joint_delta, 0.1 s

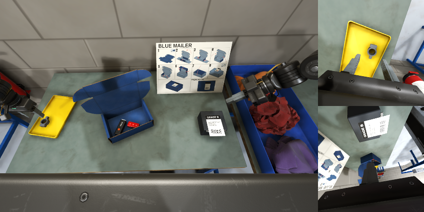R joints 78 65 -93 103 -51 29 39, 461 -301 238, -4 70 -71, -100 -6 0, 0. L joints 78 62 -111 60 -59 10 90, 468 638 97, 0 0 -100, 4 100 0, 61. Torso joints 864. Base. Head 0 58. Camera 119 0 745, 53 0 -85, 0 -100 0

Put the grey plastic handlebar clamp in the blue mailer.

L484491500485513505498500 B500500500
